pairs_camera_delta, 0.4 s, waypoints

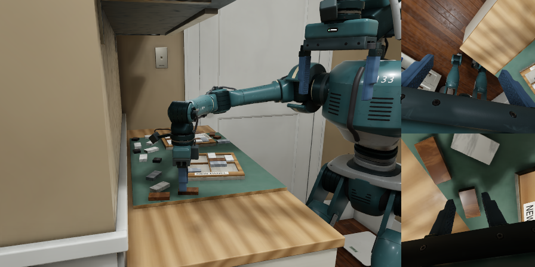R -49 144 850, 1 97 25, 3 -25 97, 45. L 248 -81 550, 1 97 25, -64 -19 74, 110. Base. Camera 398, -1 -97 -25

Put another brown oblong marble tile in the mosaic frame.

R: position x=+0 y=+11 z=+4 rotation rx=+0.0 ry=+0.0 rz=+0.2 | base forward=+0 left=+0 turn_left=+0.0
